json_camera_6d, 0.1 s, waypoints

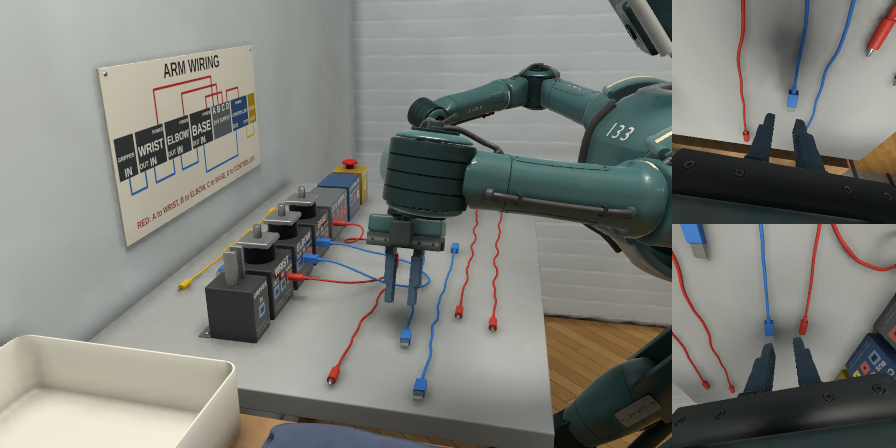R 187 -56 1336, 2 77 64, -100 3 -1, 24. L 98 109 906, -9 100 1, 94 9 -34, 24. Base. Camera 483, -3 -94 -34
{"right": {"position": [0.187, -0.056, 1.336], "rotation": [0.029, 0.635, -0.772, -0.999, 0.034, -0.010], "gripper": 0.024}, "left": {"position": [0.098, 0.109, 0.906], "rotation": [0.335, 0.024, 0.942, 0.938, 0.087, -0.336], "gripper": 0.024}, "base": [0.000, 0.000, 0.000]}

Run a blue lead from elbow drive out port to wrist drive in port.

{"right": {"position": [0.204, -0.047, 1.353], "rotation": [-0.107, 0.640, -0.761, -0.991, -0.009, 0.132], "gripper": 0.024}, "left": {"position": [0.104, 0.120, 0.907], "rotation": [0.249, 0.017, 0.968, 0.967, 0.055, -0.250], "gripper": 0.024}, "base": [0.000, 0.000, 0.000]}
